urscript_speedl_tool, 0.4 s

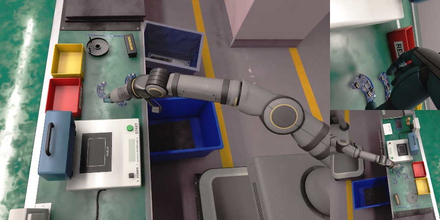R -96 712 357, -15 89 43, -96 -2 -30, 31, tips 13 7 97, 13 65 92, 6 36 63. Camera 745, 8 91 40, 100 -9 0

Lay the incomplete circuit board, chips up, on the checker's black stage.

speedl(in_tool([-0.013, 0.004, 0.030, -0.02, -0.18, -0.10]), a=5)
rq_move(202)
set_thumb([0.001, 0.022, -0.006])
set_index([0.001, -0.015, -0.005])
set_middle([0.000, 0.000, -0.004])
